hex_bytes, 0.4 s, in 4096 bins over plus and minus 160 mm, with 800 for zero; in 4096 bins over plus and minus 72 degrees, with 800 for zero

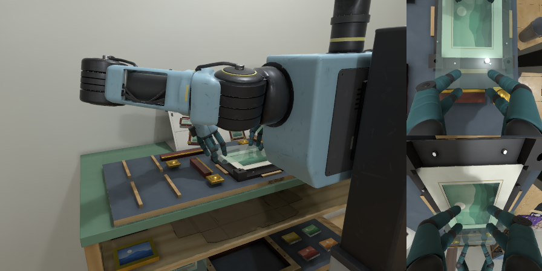R 201 332 889, -39 90 -22, 40 -5 -91, 44, tips 18 -30 132, 19 30 131, -19 30 131, -19 -30 131. L 34 325 815, 36 93 11, 40 -5 -91, 44, tips 19 30 131, 19 -30 131, -19 -30 131, -19 30 131. Base. Camera 416, -1 31 95, 100 2 0

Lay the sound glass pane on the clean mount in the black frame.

7DF7FE80F80080580098A8058067F38008008008008008008008008007DC7FE7F78008058009A48008008008008008008008008008008008007EA6AE804
